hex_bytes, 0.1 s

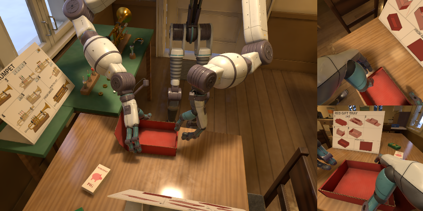R -46 815 669, 48 87 -10, -21 1 -98, 119, tips 21 -44 130, 30 159 130, 6 160 132. L 103 756 636, -64 77 -2, -73 -61 31, 24, tips 19 -41 151, 30 -85 154, 6 -86 154. Camera 1591, 1 69 72, 100 -1 0

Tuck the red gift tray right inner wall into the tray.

8007FE8008008008000008008008008008008008008008008078137E781A7A28CE97D804814807800800800800800800
